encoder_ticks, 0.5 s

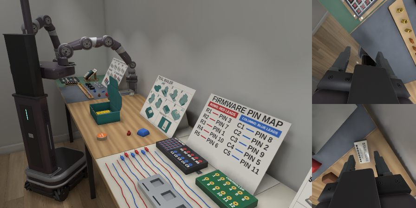R joints 46 71 2 69 1 38 -67, 414 -552 851, 0 1 -100, 35 -94 0, 53. L joints -3 17 39 107 -1 17 4, 370 174 944, 0 1 -100, 0 -100 -1, 71. Torso joints 781. Base. Camera -1280 -1419 1396, 88 33 -34, 36 -93 1
2570,2861,2069,2829,2054,2481,1289,53,2015,2241,2491,3266,2034,2242,2094,71,781,0,0,2048

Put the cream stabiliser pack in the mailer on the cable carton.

2572,2912,2078,2795,2058,2453,1288,31,2015,2241,2491,3267,2034,2242,2094,71,782,0,0,2048
